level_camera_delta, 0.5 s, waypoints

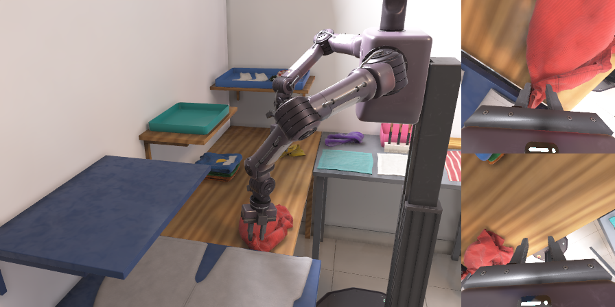R 205 665 1604, -3 100 -8, 74 7 67, 40. L 63 789 1132, -10 99 3, 97 9 22, 31. Base. Camera 1624, -1 39 92, 100 3 0

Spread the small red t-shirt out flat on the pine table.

R465563406505530497488 L505442505502481497497 B500500500
